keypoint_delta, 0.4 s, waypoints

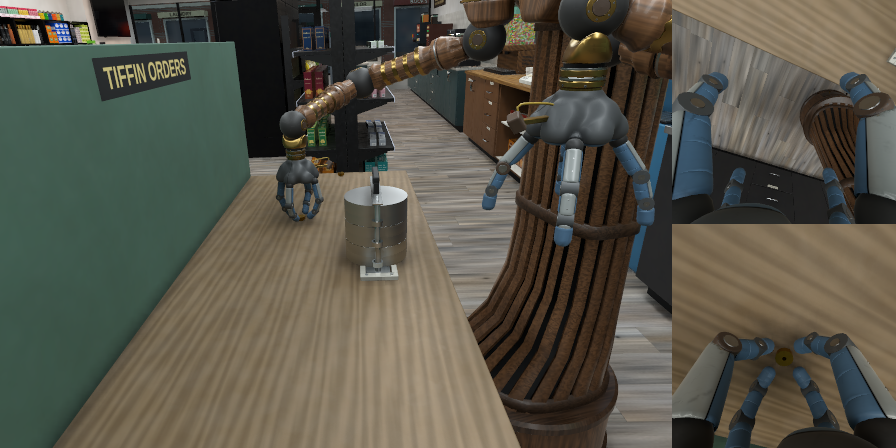R -138 511 1365, 0 100 0, -37 0 -93, 46, tips 0 -33 179, 33 0 179, 0 33 179, -33 0 179. L 344 259 665, 0 100 0, -91 0 41, 195, tips 0 110 179, 110 0 179, 0 -110 179, -110 0 179. Base. Camera 537, -2 38 93, 100 5 0

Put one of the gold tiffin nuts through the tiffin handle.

R501506500498499495501499503t500502500i498500500m500498500r502500500 L500500500501500503498499497 B500500500
